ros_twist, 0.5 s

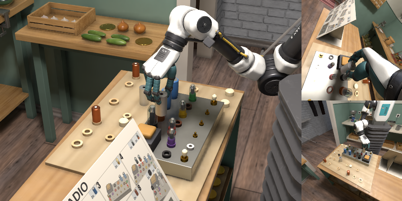R 431 -217 205, 1 0 -100, 72 70 0, 25, tips 15 26 124, 24 66 126, 6 66 125, -10 43 56, -22 42 51. Base. Camera 483 873 882, -2 -85 -53, -100 2 0

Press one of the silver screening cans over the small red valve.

twist: {linear: {x: -0.050, y: -0.025, z: -0.028}, angular: {x: 0.00, y: 0.00, z: 0.00}}
gripper: {position: 0.010}
thumb: {thumb_x: 0.000, thumb_y: 0.000, thumb_z: 0.000}
index: {index_x: 0.000, index_y: 0.000, index_z: 0.000}
middle: {middle_x: 0.000, middle_y: 0.000, middle_z: 0.000}
ring: {ring_x: 0.000, ring_y: 0.000, ring_z: 0.000}
little: {little_x: 0.000, little_y: 0.000, little_z: 0.000}
cmd_vel: {linear: {x: 0.000, y: 0.000}, angular: {z: 0.000}}
